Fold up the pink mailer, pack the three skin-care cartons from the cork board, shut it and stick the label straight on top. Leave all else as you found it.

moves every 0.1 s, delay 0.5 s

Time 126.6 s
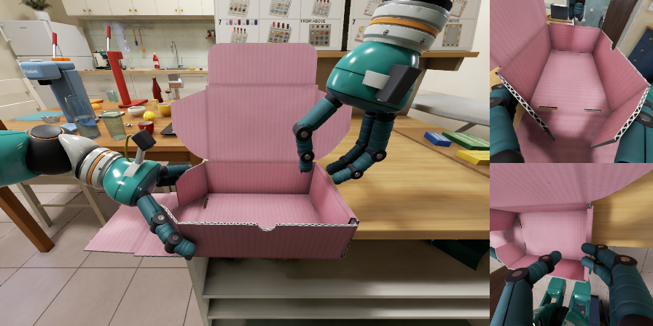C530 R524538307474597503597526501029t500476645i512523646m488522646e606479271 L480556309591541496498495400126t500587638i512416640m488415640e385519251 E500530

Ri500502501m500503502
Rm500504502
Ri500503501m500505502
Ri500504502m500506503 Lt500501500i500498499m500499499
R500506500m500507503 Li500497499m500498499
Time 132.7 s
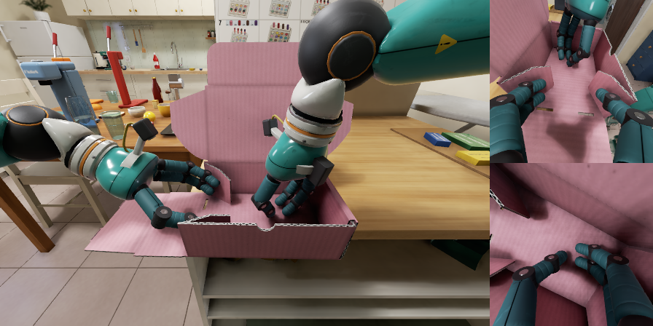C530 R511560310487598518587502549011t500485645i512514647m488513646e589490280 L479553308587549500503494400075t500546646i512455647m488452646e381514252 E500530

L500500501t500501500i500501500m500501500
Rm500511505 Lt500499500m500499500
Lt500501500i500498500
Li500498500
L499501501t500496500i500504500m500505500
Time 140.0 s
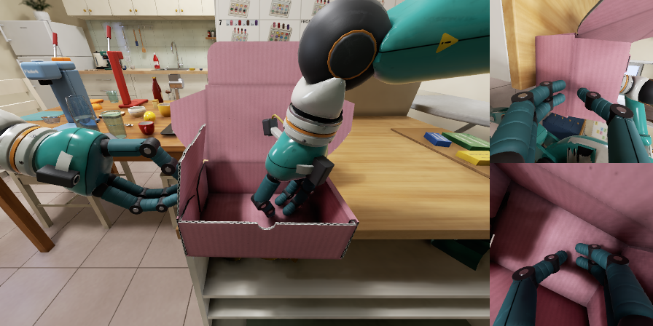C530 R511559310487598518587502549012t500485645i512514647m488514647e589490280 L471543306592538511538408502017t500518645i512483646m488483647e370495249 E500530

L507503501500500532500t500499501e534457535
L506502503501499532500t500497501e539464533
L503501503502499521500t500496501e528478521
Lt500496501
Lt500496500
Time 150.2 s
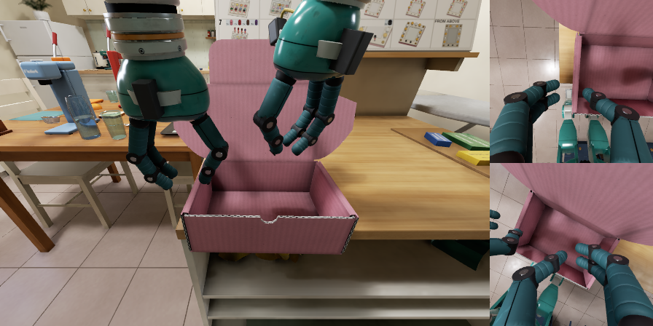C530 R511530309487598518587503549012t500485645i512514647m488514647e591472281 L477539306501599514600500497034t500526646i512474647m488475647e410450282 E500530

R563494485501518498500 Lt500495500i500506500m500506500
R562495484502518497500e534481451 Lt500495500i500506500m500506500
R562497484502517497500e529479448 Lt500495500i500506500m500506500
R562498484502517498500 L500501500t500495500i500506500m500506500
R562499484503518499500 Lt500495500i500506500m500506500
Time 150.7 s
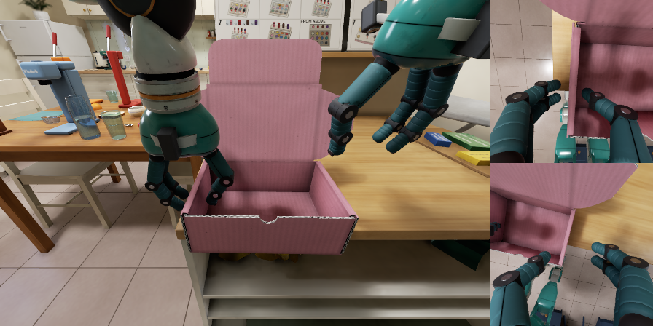C530 R535527304494598521596500527062t500460646i512538647m488538647e611467267 L478550307500599514600500498031t500524646i512476647m488477647e414457285 E500530

R563498484504518498500 Lt500495500i500506500m500506500
R563498483504517498500 Lt500495500i500506500m500506500
R562499483504517499500 Lt500499499i500502499m500502499
R562499483505517499500 L500500500t500492496i500507496m500507496
R562499483505517499500 L501499501t500484492i500512494m500513494
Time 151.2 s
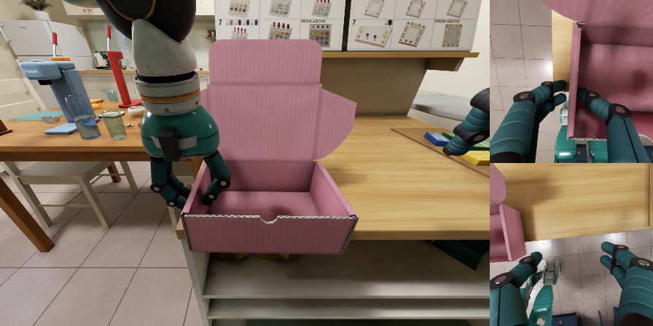C530 R572524295507597525600495491090t500446646i512553647m488553647e629457239 L478551307501599514600500498013t500516645i512485647m488486647e414457285 E500530

R562498483506517499500e490483460 L505499505500499500500t500478489i500516492m500517492
R560498483506517499500e490487466 L509499511500498500500
R550498486505514499500e492491476 L513500515500497500500
R536499490504509499500 L515500518500497500500
R519500495502505499500 L518500521500497500500
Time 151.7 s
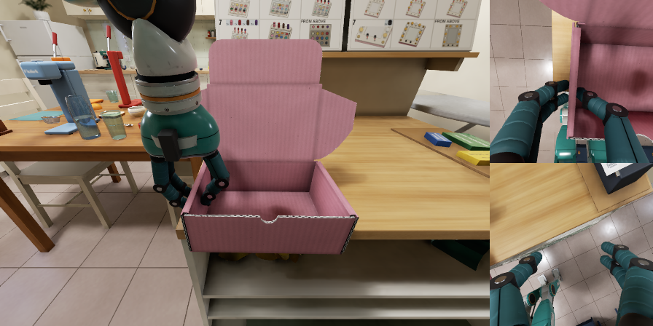C530 R606523286517594529591496459090t500446646i512553647m488553647e632445208 L478551307501599514600500498007t500514646i512490647m488490647e414457285 E500530

R506501499 L518501522500496500500
L519500523500496500500
L519500523500497500500
L518500521501497500500
L517500519501497500500
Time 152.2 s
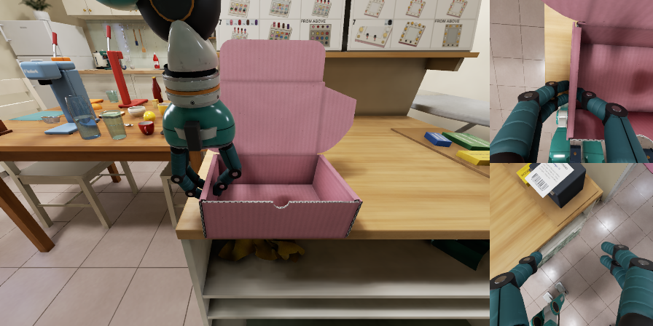C530 R634521278527591532577500436090t500446646i512553647m488553647e627438192 L484550313500599514600500502004t500512645i512491646m488491646e420458286 E500530

L514500516501497500500
L511500513
L506500507500499499500
L502500503500499499500
hold
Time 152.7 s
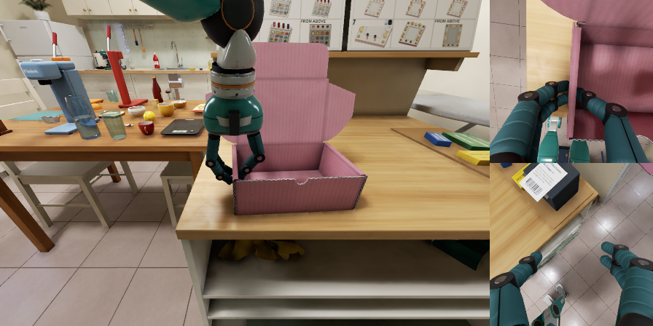C530 R636522278528591532576500435090t500446646i512553647m488553647e627438191 L494550325499599513600500508004t500512645i512491646m488491646e432463289 E500530

hold
hold
hold
R500499500 L500499500
R500498500
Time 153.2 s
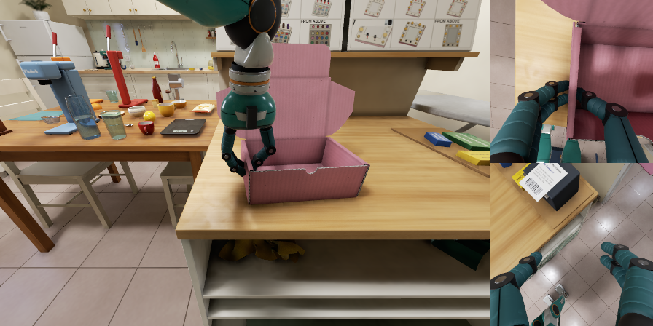C530 R636522278528591532576500435090t500446646i512553647m488553647e627438191 L498550331499599513599500512004t500512645i512491646m488491646e438466289 E500530

hold
hold
hold
B500499501
B499497503
L500500500 B498494506
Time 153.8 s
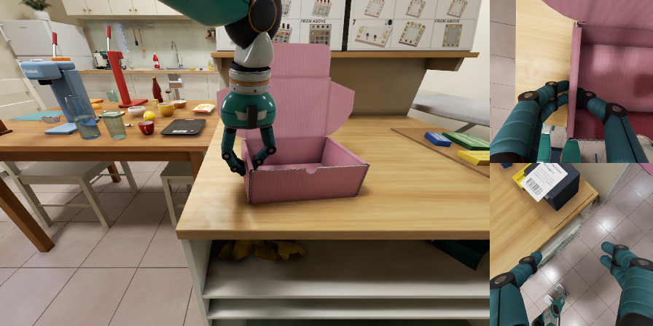C530 R636521278528591532576500435090t500446646i512553647m488553647e627438191 L498550331499599514599499512004t500512645i512491646m488491646e438466289 E500530

B497490510
B496486514
B495483517
B494480520
B493478523
B492475527
B492472529
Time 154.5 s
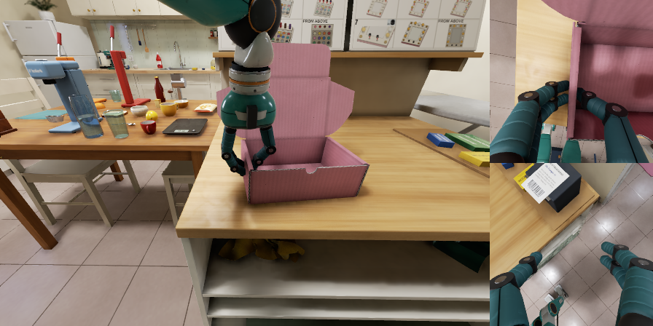C530 R636521278528591532576500435090t500446646i512553647m488553647e627438191 L498550331499599514599499512004t500512645i512491646m488491646e438465289 E500530

B491469531
B491467533
B490465536
B490464537
B489463538
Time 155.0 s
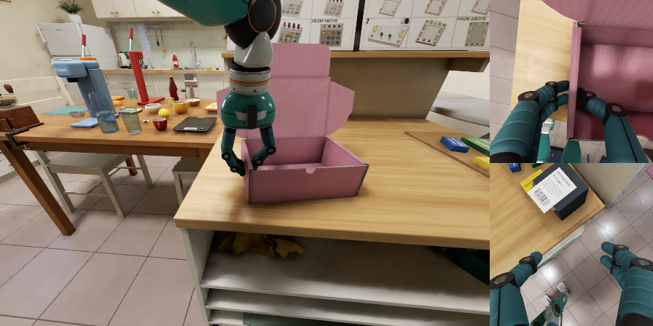C530 R636521278528591532576500435090t500446646i512553647m488553647e627438191 L498550331499599514599499512004t500512645i512491646m488491646e438466289 E500530

B489462539
B489460541
B489460541
B489460541
B489460540
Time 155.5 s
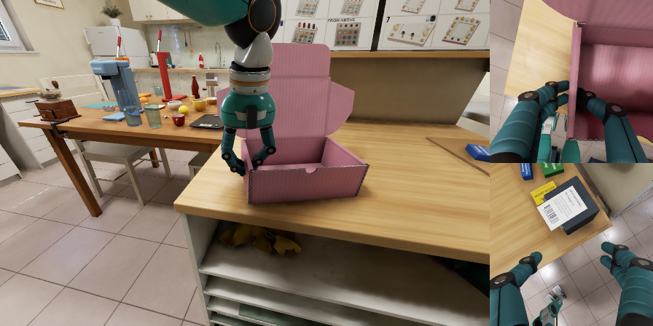C530 R636521278528591532576500435090t500446646i512553647m488553647e627438191 L498550331499599514599499512004t500512645i512491646m488491646e438466289 E500530

B489461540
B489462539
B490463538
B490464537
B490466535
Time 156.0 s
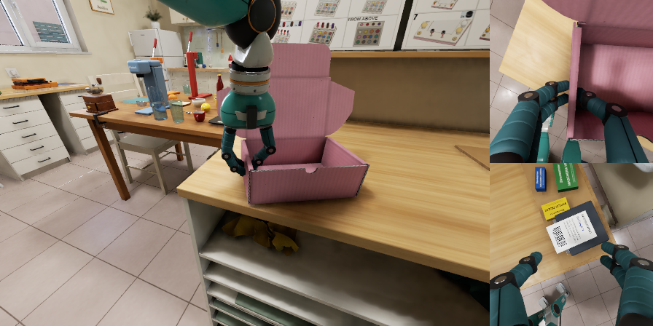C530 R636521278528591532576500435090t500446646i512553647m488553647e627438191 L498550331499599514599499512004t500512645i512491646m488491646e438466289 E500530

B491467533
B491469531
B492472529
B493475526
B493478524
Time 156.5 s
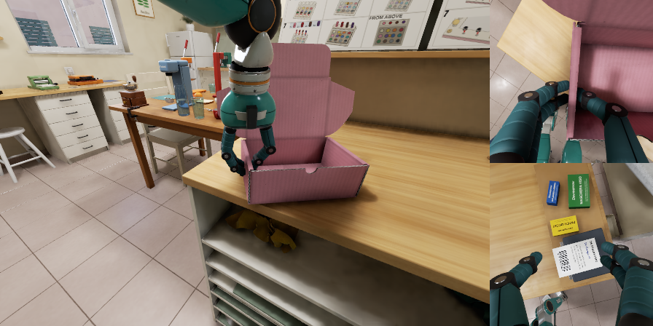C530 R636521278528591532576500435090t500446646i512553647m488553647e627438191 L498550331499599514599499512004t500512645i512491646m488491646e438465289 E500530

B494481520
B495484517
B496487513
B497490510
Li500514494 B498493506
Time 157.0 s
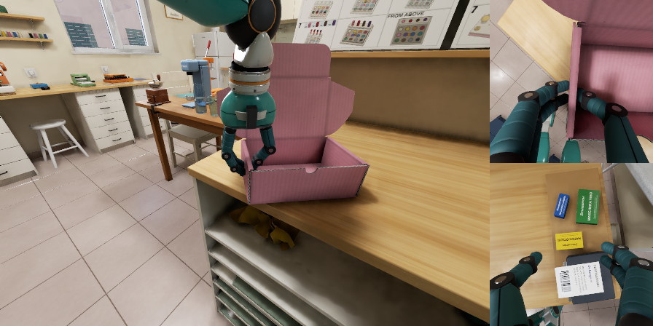C530 R636521278528591532576500435090t500446646i512553647m488553647e627438192 L498550331499599514599499512004t500512645i512491646m488491646e438466289 E500530

B499497503
hold
hold
E496500
E478497
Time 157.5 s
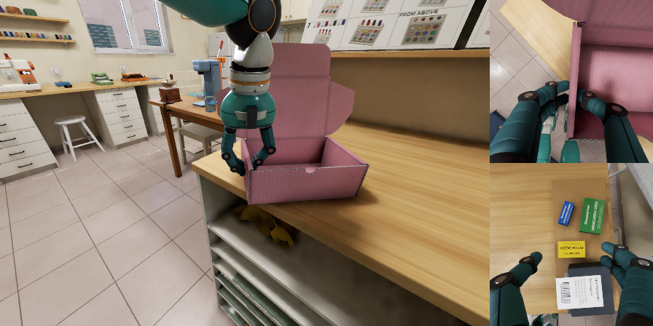C530 R636521278528591532576500435090t500446646i512553647m488553647e627438191 L498550331499599514599500512004t500512645i512491646m488491646e438466289 E500530

E457493
E446492
E456493
hold
hold
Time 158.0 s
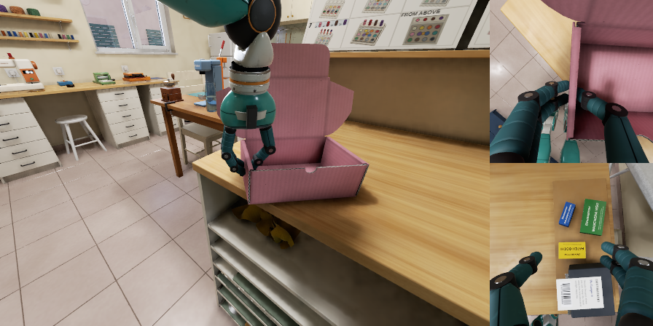C530 R636521278528591532576500435090t500446646i512553647m488553647e627438192 L498550331499599514599499512004t500512645i512491646m488491646e438465289 E500530

hold
hold
hold
hold
R509503505499512505500t500499500i500501500m500501500 L502500501
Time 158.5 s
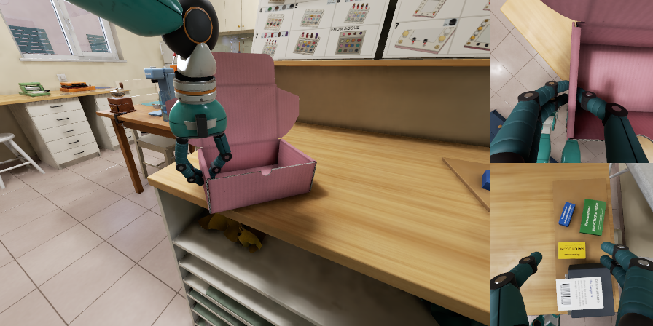C528 R622522306520591537588500453090t500446646i512553647m488553647e632438220 L477551329496599513595499533004t500512645i512491646m488491646e426466275 E488528

R518506511498526510500t500490500i500510500m500510500 L504500502
R525509516497535513500t500482500i500515500m500515500 L506500504
R529510518496541513500t500484501i500515501m500515501 L507500504
R530510518496543512500i500511500m500511500 L507500504
R530510518496544510500t500496500i500508499m500508499 L506499504
R530510518496545508500t500496499 L505499503
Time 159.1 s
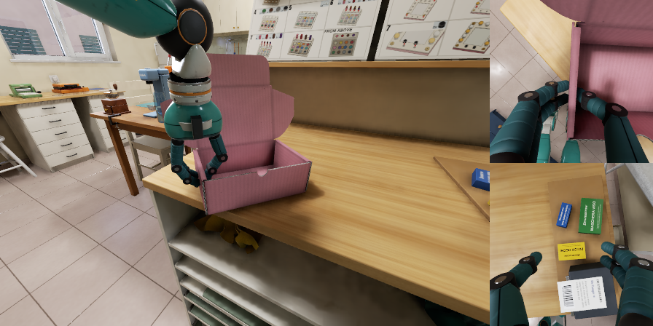C528 R624523309520592534582503443091t500446646i512553647m488553647e633439223 L476551329496599513594499534004t500512645i512491646m488491646e426466275 E487528

R529511518495545505500t500497499 L505500503t500484493i500511496m500512495
R528515517495545503500i500501500m500501500 Lt500495498i500504499m500504499
R525520515495544501500 Lt500501500i500499500m500499500
R518526510495538499500 Lt500502500i500498500m500498500
R510530505496528498500e490521526 Lt500503500i500497500m500497500
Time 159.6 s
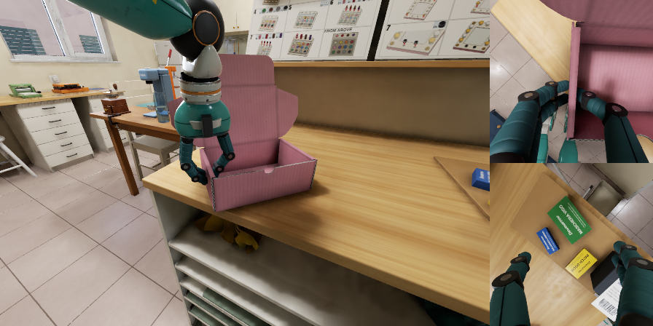C528 R638527317517597515526510404126t500428646i512571647m488571647e634447238 L479551330496599513594500534004t500512645i512491646m488491646e430467275 E487528

R504527502498515498500e493513516 Lt500504500i500496500m500496500
R501519501 Lt500512500i500488500m500487500
R500510500 Li500488500
L500497500t500508500
R500501500 L500483500
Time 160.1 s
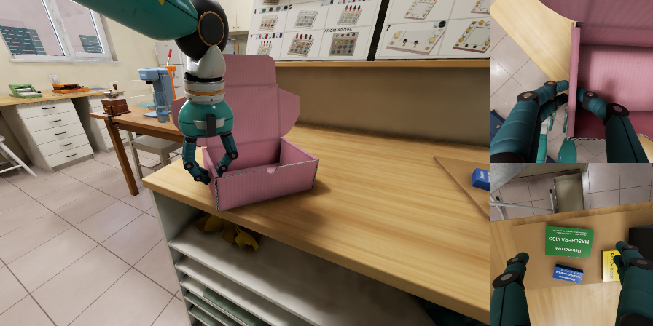C528 R651539325513599490444499417126t500425645i512574647m488574647e630461258 L480551331496599513594499534008t500514646i512488647m488489647e431468276 E487528

L499468499
L491458494
L481457487
L470463479
L464472473
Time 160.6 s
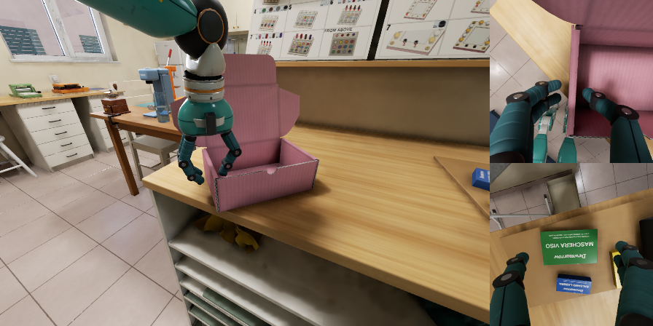C528 R652546325513598489437500422126t500425645i512574647m488574647e628465263 L480550331496599513594499534032t500526646i512476647m488476647e431468276 E487528

L467481475
L476487482
L488494491
hold
hold
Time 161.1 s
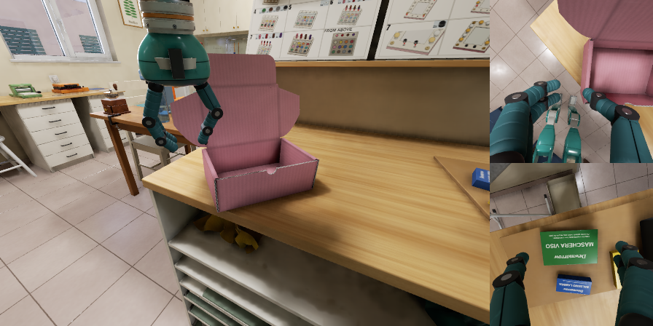C528 R652546325513598489437500422126t500425645i512574647m488574647e628465263 L471529324496599514594499534034t500526646i512475647m488475647e420454271 E487528

hold
R500513501
R501526501
R501528500
R501520500
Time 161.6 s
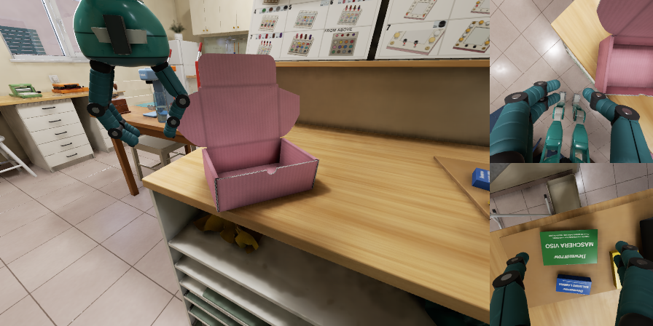C528 R652546325513598489437500422126t500425645i512574647m488574647e628465263 L462524318496599513594499534034t500526646i512475647m488475647e408449265 E487528

R500514500
R500510500
R500506500
hold
hold
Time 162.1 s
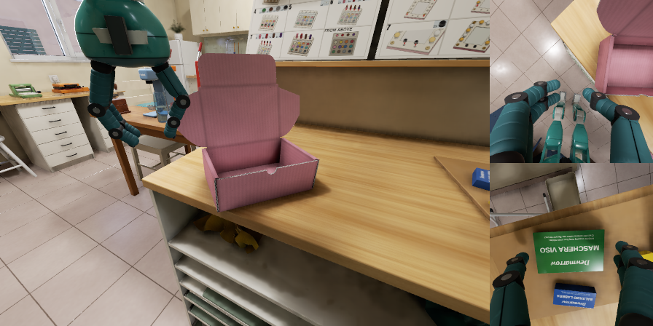C528 R652555325513598488437499422126t500425645i512574647m488574647e628469265 L462524318496599513594499534034t500526646i512475647m488475647e408449265 E487528

Rt500504500i500496500m500496500
Rt500512500i500488500m500488500
Rt500512500i500488500
Rt500506500i500489499m500489499
Rt500501502i500500501m500501501
Rt500507503i500497502m500497502
Rt500515504i500494503m500494503
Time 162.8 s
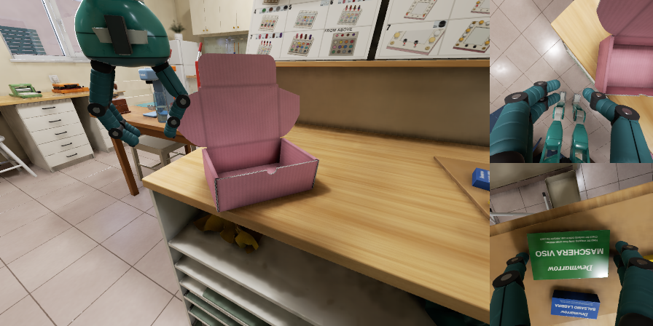C528 R652559325514598489437500422126t500426646i512573647m488573647e627472266 L462524318496599513594499534034t500526646i512475647m488475647e408449265 E487528

Ri500491503m500491503
Rt500515502i500488502m500489502
Rt500514502m500488502
hold
Rm500489502
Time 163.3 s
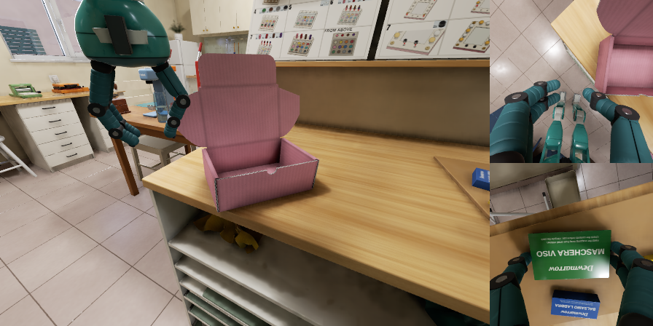C528 R652559325514598489437500422118t500431646i512566647m488566647e627472266 L462524318496599513594499534034t500526646i512475647m488475647e408449265 E487528

hold
R500499500
R500494500
R500486501
R500472501
R498460500
R492450501
R482448504500498501500
R463465509500486503500
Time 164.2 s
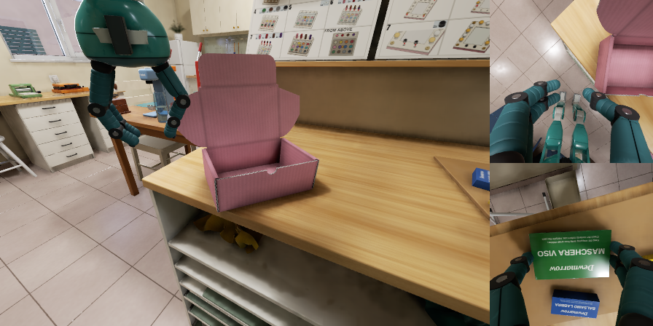C528 R652558325514598489437500422114t500433646i512565647m488565647e627471266 L462524318496599513594499534034t500526646i512475647m488475647e408449265 E487528

R446486513499472505500
R437498514499464506500
R436500514499461506500
R436500514500460505500e492500513
R436500515501460505500
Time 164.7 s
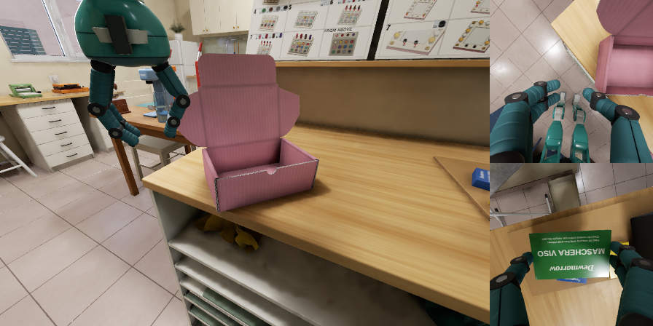C528 R649539326513598489438500422114t500433646i512565647m488565647e629461261 L462524318496599513594499534034t500526646i512475647m488475647e408449265 E487528

R435500515501459504500
R437501514501460503500
R437501514502460503500
R437501514502460503500
R436500514503460502500
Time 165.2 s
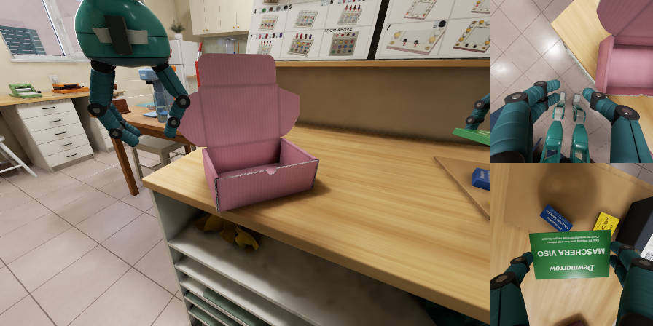C528 R616533334509599496497496400114t500433646i512565647m488565647e627460265 L462524318496599513594499534034t500526646i512475647m488475647e408449265 E487528

R436500514504460501500e473506526
R436500514504460500500
R437500514504460500500
R436503512505459499500
R435502509506460498500
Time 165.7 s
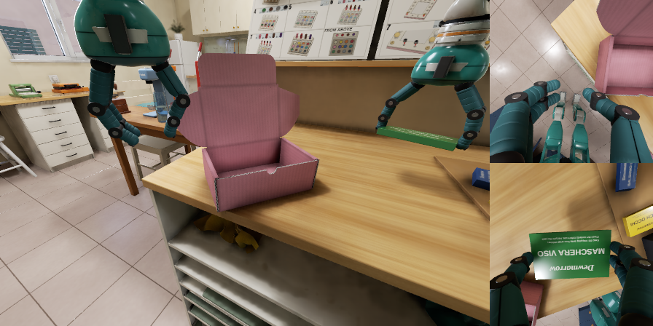C528 R582533342503600504568500426114t500433646i512565647m488565647e618464276 L462524318496599513594499534034t500526646i512475647m488475647e408449265 E487528

R435503502505465498500
R436505494504472498500
R436507489503485499500
R438507488502495500500
R450507490
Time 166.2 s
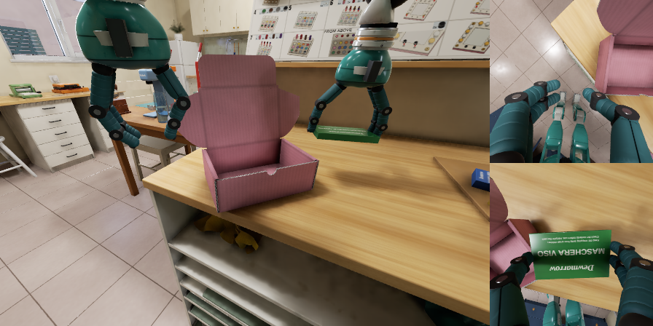C528 R547534349497599512600503493114t500433646i512565647m488565647e602469290 L462525318496599513594499534034t500526646i512475647m488475647e408449265 E487528

R464505492
R482503496
hold
hold
hold
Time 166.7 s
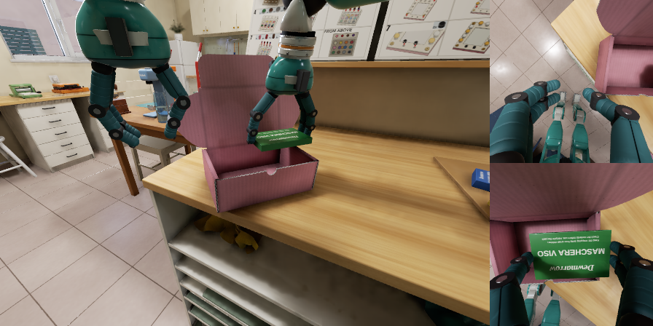C528 R513537347495598516594500534114t500433646i512565647m488565647e580473300 L462525318496599513594499534034t500526646i512475647m488475647e408449265 E487528

R500513500
R500526500
R500533500e497514500
R500532500500499500500e497513500
R500532499
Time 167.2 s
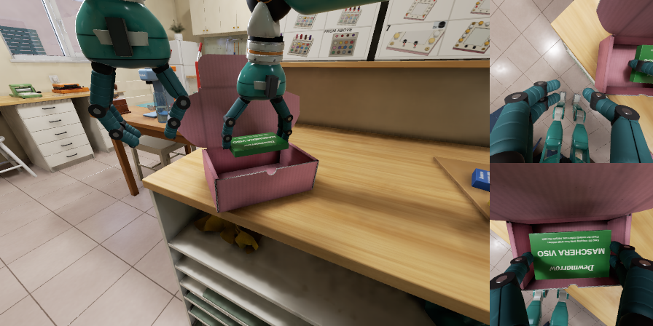C528 R503538345494598517594500534114t500433646i512565647m488565647e573474302 L462525318496599513594499534034t500526646i512475647m488475647e408449265 E487528

R500530500
R500521500
R501513500t500510502i500491502m500493501
R500506500t500503501i500497501m500498501
Rt500499500i500501500m500501500
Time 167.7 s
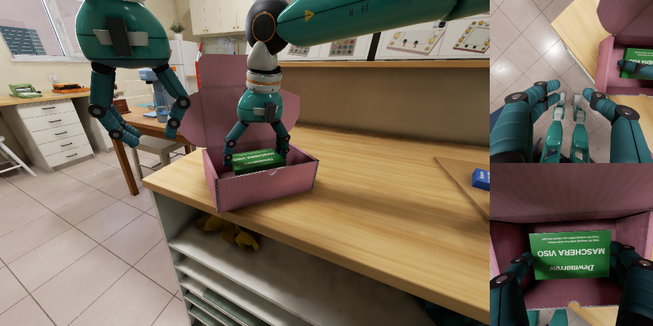C528 R503551345494598516594500534114t500433646i512565647m488565647e571480301 L462525318496599513594499534034t500526646i512475647m488475647e408449265 E487528

Rt500498500i500502500m500502500
Rt500497500i500503500m500503500
Rt500496500i500504500m500504500
Rt500495500i500505500m500507500
Ri500504500m500507499
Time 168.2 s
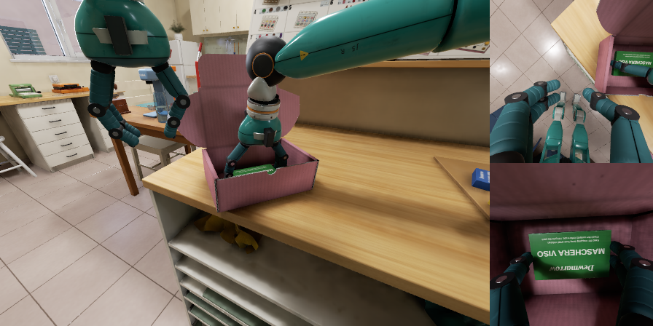C528 R503561345494598517594500534115t500433646i512565647m488565647e570485301 L462524318496599513594499534034t500526646i512475647m488475647e408449265 E487528

Rm500503500
Ri500501500m500499500
hold
hold
R500482500
R500462500
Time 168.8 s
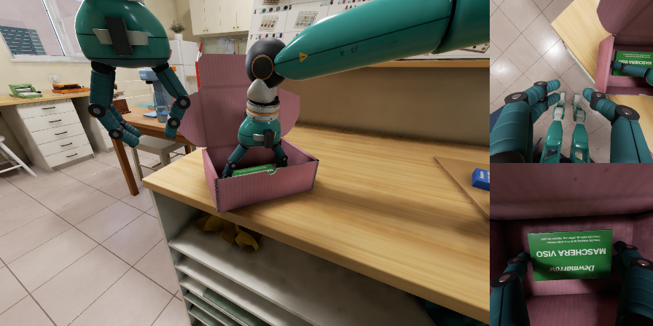C528 R503561344494598516594500534126t500426646i512573647m488575647e570485301 L462525318496599513594499534034t500526646i512475647m488475647e408449265 E487528

R502447501
R506445501t500504500i500496500m500496500
R524453504499501500500t500512500i500488500m500489500
R542467507499504500500m500489500
R555482509499509500500t500502500i500499500m500499500
R560492509499512500500t500498499i500499499m500500499
R561497506499514500500t500500499i500498500m500498500
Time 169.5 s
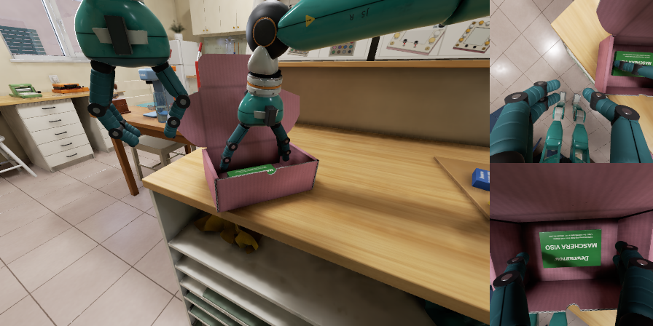C528 R503547344494598517594500534126t500425646i512573647m488573647e572478301 L462524318496599513594499534034t500526646i512475647m488475647e408449265 E487528

R560497501499515500500m500496500
R559498492499515499500t500502500i500499500m500499500
R558500482500514499500t500507502i500495501m500495501
R557501476500514500500t500502501i500499500m500499500
R556501473499514500500t500504501i500497500m500497500
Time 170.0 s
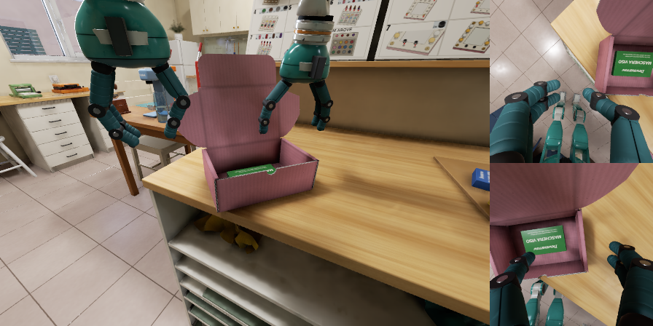C528 R522532348496599516597500526113t500435646i512565647m488564647e590469297 L462525318496599513594499534034t500526646i512475647m488475647e408449265 E487528

R555502472499515500500t500498499i500501499m500502499e535484462
R554501473500515500500t500499499i500502499
R555501473500514500500
R555501472500514499500m500501500
R556502472500514499500
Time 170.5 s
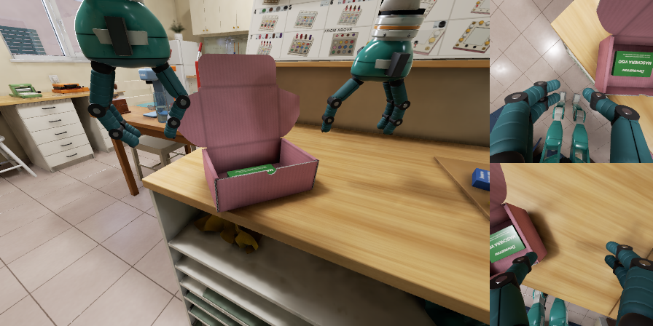C528 R557531342501599516600500496103t500439646i512559647m488560647e612465282 L462525318496599513594499534034t500526646i512475647m488475647e408449265 E487528

R556501472500514500500
R555501472500513500500
R554504472500510499500
R548515476500505500500
R540526480
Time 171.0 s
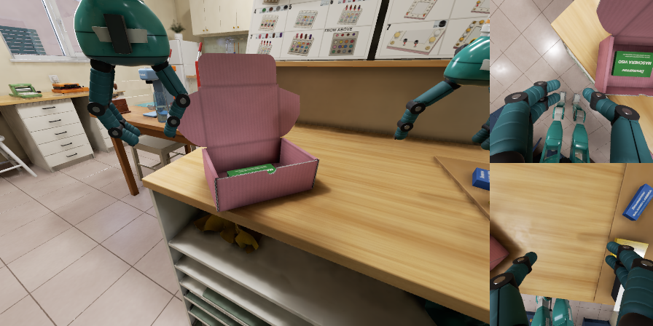C528 R587531327505599516595500469106t500438646i512561646m488561647e628456260 L462524318496599513594499534034t500526646i512475647m488475647e408449265 E487528

R523531489
R508529497
R500519500
hold
hold
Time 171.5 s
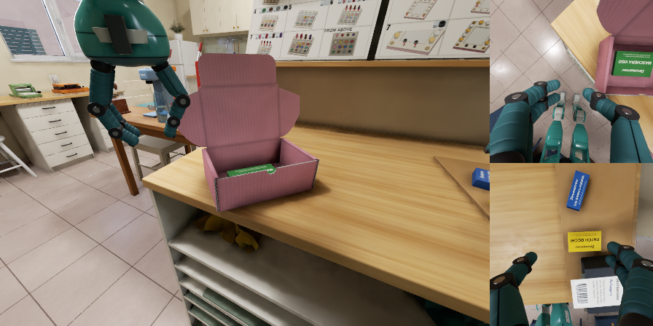C528 R616535312508598515587500451106t500438645i512561646m488561647e634447239 L462524318496599513594499534034t500526646i512475647m488475647e408449265 E487528

hold
R500514501
R500527502
R500527501
R501520500
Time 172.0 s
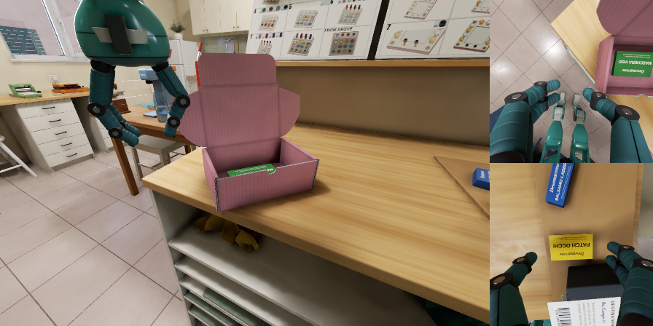C528 R622546309508599515587500451106t500438645i512561646m488561647e634448240 L462524318496599513594499534034t500526646i512475647m488475647e408449265 E487528

R500515500
R500511500
hold
hold
R500500500
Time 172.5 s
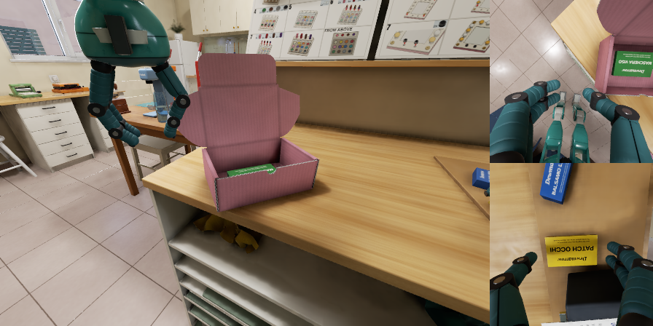C528 R622554310508599515587500451106t500438645i512561646m488561647e634452244 L462524318496599513594499534034t500526646i512475647m488475647e408449265 E487528

Rt500509500i500490500m500492500
Rt500512500i500487500m500488500
Rt500511500i500487500m500488500
Rt500507500i500494500m500488500
Rt500496500m500499500
Rt500501501i500493501m500497501
